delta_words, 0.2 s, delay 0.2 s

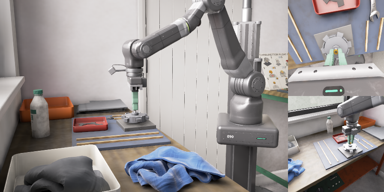R -38 224 1109, 0 100 0, -15 0 99, 13. Camera 312, 0 16 99, 100 1 0

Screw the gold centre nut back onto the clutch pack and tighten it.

R down 6 close 13
